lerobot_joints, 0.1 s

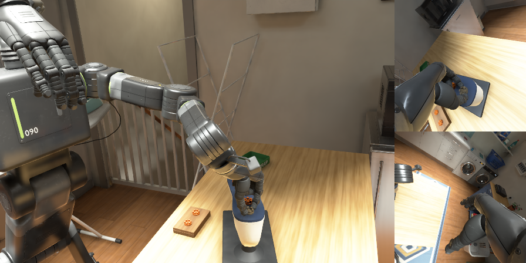R joints 117 37 -72 96 -97 103 -123, 441 -154 1359, 0 0 -100, 100 0 0, 96, tips 15 -12 123, 21 106 124, 4 106 125, -13 107 122, -28 104 102. L joints 81 11 -82 53 47 -107 116, 591 181 1017, 1 -1 -100, -17 -98 1, 9, tips 15 -30 125, 16 -62 126, 7 -45 63, -10 -42 56, -22 -42 51. Torso joints 381. Base. Camera 949 -422 1480, -60 72 -35, 78 62 -6
{"right_j1.pos": 116.5, "right_j2.pos": 36.8, "right_j3.pos": -71.7, "right_j4.pos": 95.9, "right_j5.pos": -96.9, "right_j6.pos": 103.0, "right_j7.pos": -123.0, "right_grip.pos": 100, "right_thumb_x.pos": 15.0, "right_thumb_y.pos": -12.1, "right_thumb_z.pos": 123.1, "right_index_x.pos": 21.1, "right_index_y.pos": 105.7, "right_index_z.pos": 124.2, "right_middle_x.pos": 4.0, "right_middle_y.pos": 106.3, "right_middle_z.pos": 125.3, "right_ring_x.pos": -12.5, "right_ring_y.pos": 106.7, "right_ring_z.pos": 121.6, "right_little_x.pos": -28.1, "right_little_y.pos": 104.4, "right_little_z.pos": 102.2, "left_j1.pos": 80.7, "left_j2.pos": 11.2, "left_j3.pos": -82.2, "left_j4.pos": 52.9, "left_j5.pos": 46.9, "left_j6.pos": -107.2, "left_j7.pos": 116.4, "left_grip.pos": 9, "left_thumb_x.pos": 15.2, "left_thumb_y.pos": -29.7, "left_thumb_z.pos": 124.6, "left_index_x.pos": 15.8, "left_index_y.pos": -62.1, "left_index_z.pos": 125.7, "left_middle_x.pos": 6.9, "left_middle_y.pos": -44.5, "left_middle_z.pos": 62.9, "left_ring_x.pos": -10.4, "left_ring_y.pos": -42.2, "left_ring_z.pos": 56.1, "left_little_x.pos": -21.9, "left_little_y.pos": -41.6, "left_little_z.pos": 51.4, "t1.pos": 381.0, "forward.pos": 0.0, "left.pos": 0.0, "turn_left.pos": 0.0}

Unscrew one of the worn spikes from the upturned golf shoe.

{"right_j1.pos": 116.5, "right_j2.pos": 36.8, "right_j3.pos": -71.7, "right_j4.pos": 95.9, "right_j5.pos": -96.8, "right_j6.pos": 103.0, "right_j7.pos": -123.0, "right_grip.pos": 100, "right_thumb_x.pos": 14.9, "right_thumb_y.pos": -12.0, "right_thumb_z.pos": 123.1, "right_index_x.pos": 21.1, "right_index_y.pos": 105.6, "right_index_z.pos": 124.3, "right_middle_x.pos": 3.9, "right_middle_y.pos": 106.3, "right_middle_z.pos": 125.3, "right_ring_x.pos": -12.6, "right_ring_y.pos": 106.7, "right_ring_z.pos": 121.6, "right_little_x.pos": -28.2, "right_little_y.pos": 104.3, "right_little_z.pos": 102.2, "left_j1.pos": 81.0, "left_j2.pos": 5.3, "left_j3.pos": -80.6, "left_j4.pos": 40.8, "left_j5.pos": 46.9, "left_j6.pos": -110.3, "left_j7.pos": 121.6, "left_grip.pos": 8, "left_thumb_x.pos": 16.1, "left_thumb_y.pos": -29.7, "left_thumb_z.pos": 124.6, "left_index_x.pos": 15.8, "left_index_y.pos": -63.1, "left_index_z.pos": 125.7, "left_middle_x.pos": 6.9, "left_middle_y.pos": -44.6, "left_middle_z.pos": 62.9, "left_ring_x.pos": -10.6, "left_ring_y.pos": -42.5, "left_ring_z.pos": 55.7, "left_little_x.pos": -21.2, "left_little_y.pos": -40.7, "left_little_z.pos": 52.2, "t1.pos": 380.9, "forward.pos": 0.0, "left.pos": 0.0, "turn_left.pos": 0.0}
